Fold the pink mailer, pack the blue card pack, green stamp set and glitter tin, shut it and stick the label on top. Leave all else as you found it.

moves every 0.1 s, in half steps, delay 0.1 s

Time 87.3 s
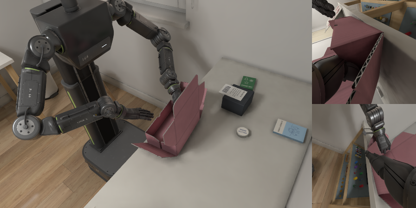C545 R459701425499600498590501544025t547587562i522620582m504629586r485622582l466604571e370649387 L528702441580545461545497589000t513466604i518456605m505456605r491464547l482465543e497663551

R444458390491484522500
R442464392498484511500
R442474392504486498500 Lt506465477i497515492
R441482393511488488500
R439486392514488483500
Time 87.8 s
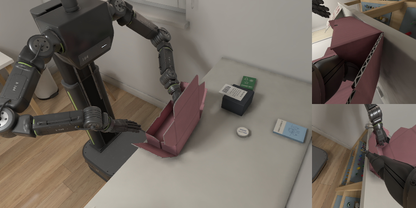C545 R446694401495600498584506554025t547587562i522620582m504629586r485622582l466604571e358634383 L528702441580545461545497589000t513465604i520456605m504456605r491464547l482465543e497663551

R445488392515488481500
R455492390515490478500
R486502392515490478500
R522512394515488478500e549538494
R562522410516488480500e593562491
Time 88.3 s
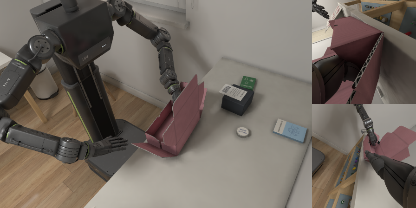C545 R440694376511599510578485561025t547587562i522620582m504629586r485622582l466604571e354632383 L528702441581544461545497589000t513465604i520456605m504456605r491464547l482465543e497663551

R591526426515488478500e626570494
R610528444515488478500e651566502
R613526461513490480500
R583516479509492487500
hold
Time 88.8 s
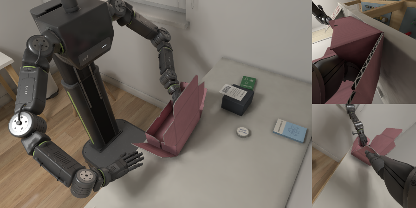C545 R461699363525594524569466563025t547587562i522620582m504629586r485622582l466604571e384644384 L528702441580545461545497589000t513465604i520456605m504456605r491464547l482465543e498663551

R514500502
hold
R502498504
hold
Lt505466478i496515493
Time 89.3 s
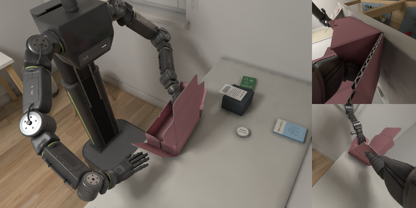C545 R462699363525594524569466564025t547587562i522620582m504629586r485622582l466604571e386645384 L528702441581544461545497589000t513465604i520456605m504456605r491464547l482465543e497663551

R500498506
hold
hold
R500498503
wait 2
R500498503t503498500m500499500
Rt520482508i499497503m500497502r500499501
